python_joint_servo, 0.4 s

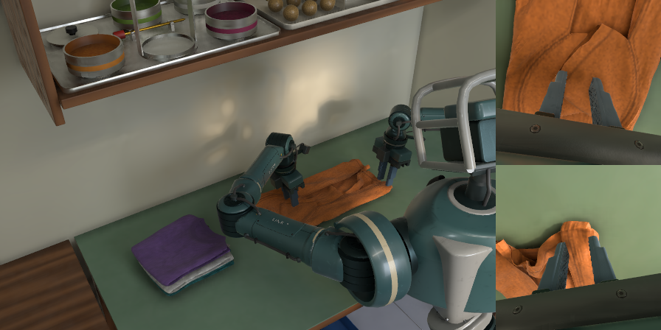R joints 90 37 -98 87 -83 77 -50, 511 -162 38, -2 13 -99, -99 -14 1, 26. L joints 81 33 -85 80 -92 81 -36, 543 138 42, 3 -18 -98, -99 -13 -1, 29. Torso joints 315. Base. Camera -565 680 1075, 75 -28 -59, -38 -93 -4
right.servo_j([1.571, 0.654, -1.716, 1.516, -1.454, 1.342, -0.874])
right.gripper.move(0.026)
left.servo_j([1.422, 0.577, -1.478, 1.404, -1.597, 1.409, -0.626])
left.gripper.move(0.029)
torso.move(0.315)
base.move(0.000, 0.000, 0.000)

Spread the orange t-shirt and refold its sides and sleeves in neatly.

right.servo_j([1.559, 0.660, -1.718, 1.524, -1.466, 1.320, -0.864])
left.servo_j([1.411, 0.577, -1.482, 1.402, -1.604, 1.398, -0.627])
